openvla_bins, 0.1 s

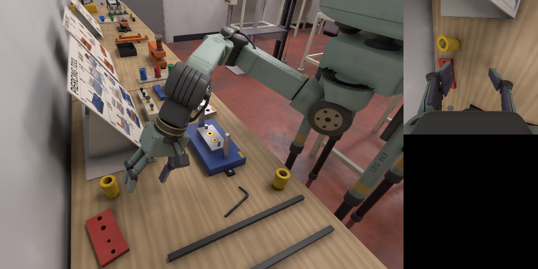R -128 104 507, -42 78 46, 75 0 66, 76. Base. Camera 477, 3 -77 -64

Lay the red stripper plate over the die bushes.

118 139 120 132 132 119 162 128 128 128
